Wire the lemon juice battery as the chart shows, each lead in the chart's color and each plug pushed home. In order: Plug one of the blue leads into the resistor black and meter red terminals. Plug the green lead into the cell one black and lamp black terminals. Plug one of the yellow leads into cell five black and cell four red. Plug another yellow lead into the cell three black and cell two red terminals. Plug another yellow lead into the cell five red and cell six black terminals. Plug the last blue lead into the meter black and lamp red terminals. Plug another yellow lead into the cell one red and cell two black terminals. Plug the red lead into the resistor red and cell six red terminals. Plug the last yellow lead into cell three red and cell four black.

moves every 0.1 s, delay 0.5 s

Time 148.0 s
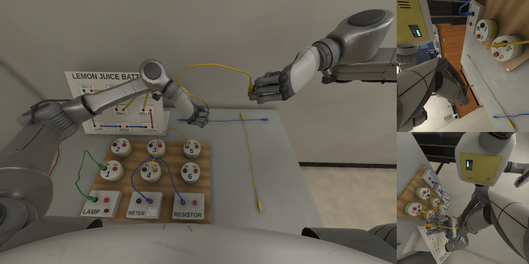C554 R532562331424553537456500410000t518541622i519561623m507548568r489546560e642519279 L505601344578556529476485596000t518460622i519438623m507451568r489453560e388581317

R453501500500495501500t499513494 L446498499497502499500t500488495
R453501499501495500500t499513494 L446498499498502500500t499489495
R453501500501496500500t499513494 L446498499498503500500t499489496
R453502500500496501500t499513494e457503531 L447498499497503500500t499489496
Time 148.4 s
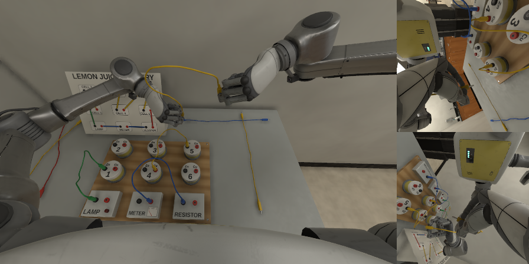C554 R512563331421552532463500407000t518541622i519561623m507548568r489546560e631519297 L482600343579556524479489597000t518460622i519438623m507451568r489453560e374579306

R456506500500495501500t499513494 L447498499497503500500t499489496
R459512500501495501500t499513494 L447498499497502499500t499489495
R465524500501495501500t499513494 L449498498497502500500t499488495
R471536500500495501500t499513494 L452498498498502500500t499489496
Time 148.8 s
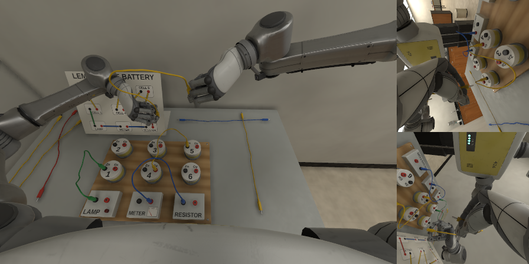C554 R492564331418552525471500404000t518541622i519561623m507548568r489546560e617520313 L460599343581556518482493598000t518460622i519438623m507451568r489453560e364575294

R476545500500494501500t499513494 L464499499498502500500t499489496
R477548500500494501500t498513494 L477500499t499489496
R477548501501495501500t498513494 L489500499t499488495
R477549500501495500500t498513494e466535510 Lt499488495
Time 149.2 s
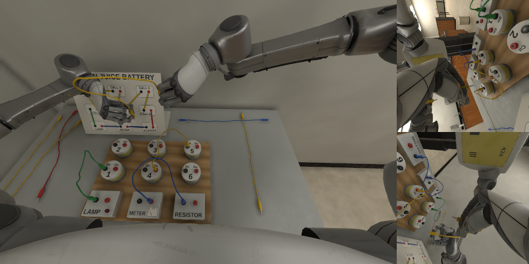C554 R472568331417552519478500403000t518541622i519561623m507548568r489546560e599523325 L437598343582555513486497599000t518460622i519438623m507451568r489453560e358570286

R478549499500495500500t498513494e464533508 Lt499489496
R479547499500495500500t498513494 Lt499489496
R483542500501496500500t498513494 Lt499489496
R489538500501497500500t498513494 Lt499488495
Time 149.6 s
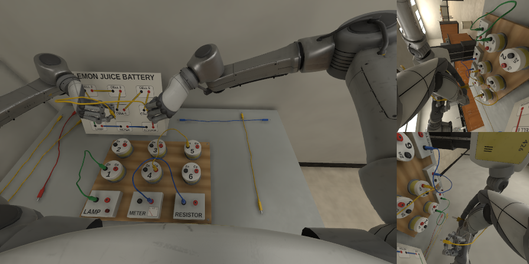C554 R460586332415551511487500401000t518541622i519561623m507548568r489546560e586537332 L421597342583555509489500599000t518460622i519438623m507451568r489453560e356566283

R496533499t498513494 Lt499488495
R500527499t498513494 Lt499489495
R501519499t498511495i502490495 Lt499489496
R502513499t497507497i501494497m500501499 Lt499489496
